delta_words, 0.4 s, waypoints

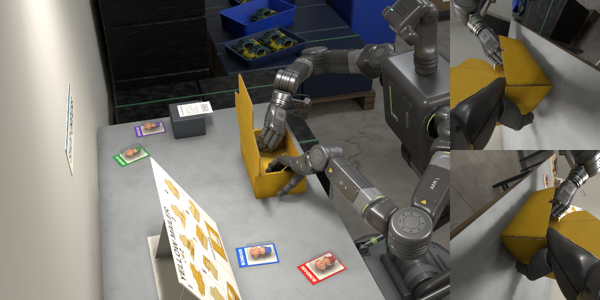R 76 1062 1514, -57 82 -5, 16 5 -99, 24, tips 16 26 124, 21 65 125, 4 65 124, -13 67 122, -27 69 109. L 109 1059 1291, -56 82 -11, 19 0 -98, 28, tips 15 -25 124, 21 -68 125, 4 -68 125, -13 -69 121, -28 -71 109. Base. Camera 1085, -3 58 82, 100 5 0

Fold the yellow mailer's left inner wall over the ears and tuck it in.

R right 4 up 37 away 3 tipnear 2 ccw 2 tipright 6 open 10t498496500i500505501m500506502r500505500l500505500 L right 6 up 44 near 1 tipaway 1 tipright 7 open 8t500503500i500497500m500496500r500497500l500497500 B500500500
